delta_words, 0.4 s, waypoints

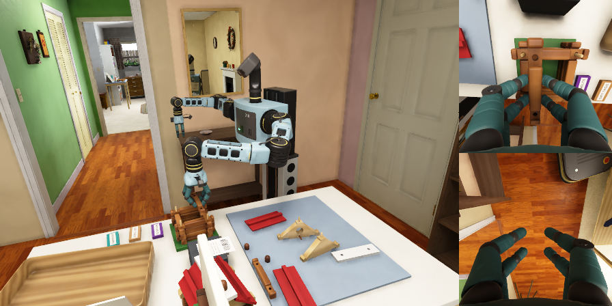R -361 514 1752, 0 100 0, 23 0 -97, 26, tips 18 -21 131, 19 21 131, -19 22 131, -19 -21 131. L -151 534 896, -2 100 -1, -94 -2 -35, 13, tips 18 14 130, 19 -16 131, -19 -15 131, -19 14 130. Base. Camera 674, -2 36 93, 100 5 0

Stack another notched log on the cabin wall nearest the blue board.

R right 0t500501500i500500500m500499500r500500500 L right 14 down 9 away 7 cw 1 close 13t500474486i500545462m500545462r500459470 B500500500
